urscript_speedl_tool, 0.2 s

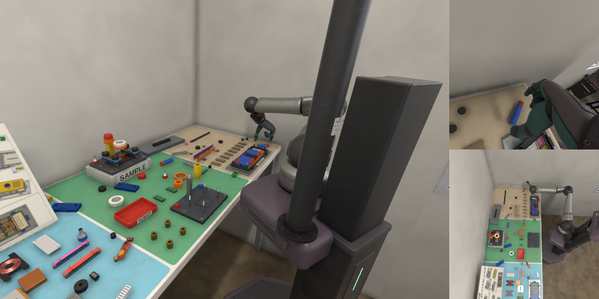R 239 436 1153, -5 98 20, 97 0 26, 51, tips 15 2 125, 15 91 125, 6 44 74, -10 41 65, -21 39 59. Base. Camera 487, 3 41 91, 100 -6 0

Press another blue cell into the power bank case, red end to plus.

speedl(in_tool([-0.002, 0.001, 0.007, -0.01, 0.01, 0.06]), a=5)
rq_move(121)
set_thumb([0.000, 0.000, 0.000])
set_index([0.000, 0.000, 0.000])
set_middle([0.000, 0.000, 0.000])
set_ring([0.000, 0.000, 0.000])
set_little([0.000, 0.000, 0.000])
set_base([0.000, 0.000, 0.00])
